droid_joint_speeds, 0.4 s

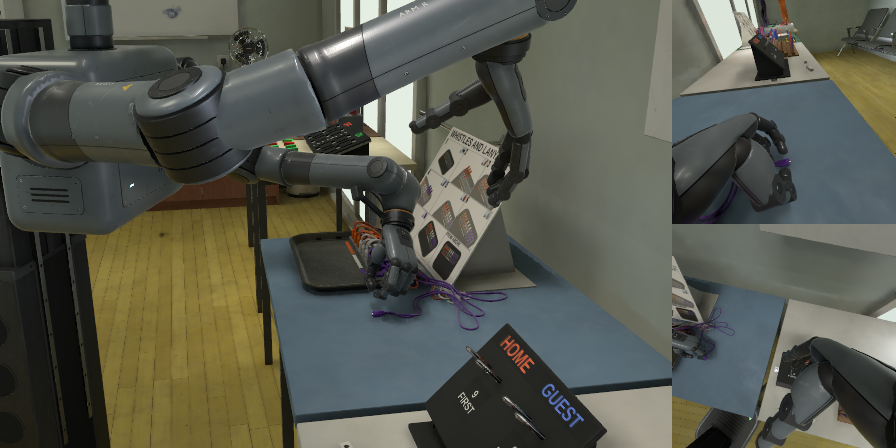R joints 80 49 -44 57 -88 107 -152, 589 -137 385, -62 24 -75, 78 15 -61, 96, tips 17 -13 122, 29 106 123, 6 107 125, -18 107 121. L joints 7 53 -16 107 89 -76 -21, 441 232 38, -42 -20 -88, -59 80 9, 9, tips 17 -29 108, 26 -65 109, 6 -44 75, -13 -40 67. Torso joints 657. Base. Camera 597 -975 558, -18 94 -30, 98 18 -1

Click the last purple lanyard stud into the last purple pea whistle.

[0.00, 0.00, 0.00, -0.01, 0.00, 0.00, 0.00, 0.00, 0.000, 0.000, 0.000, 0.000, 0.000, 0.000, 0.000, 0.000, 0.000, 0.000, 0.000, 0.000, 0.05, -0.07, -0.06, -0.09, -0.04, 0.03, -0.03, 0.89, 0.000, 0.000, 0.000, 0.000, 0.000, 0.000, 0.000, 0.000, 0.000, 0.000, 0.000, 0.000, 0.000, 0.000, 0.000, 0.000]
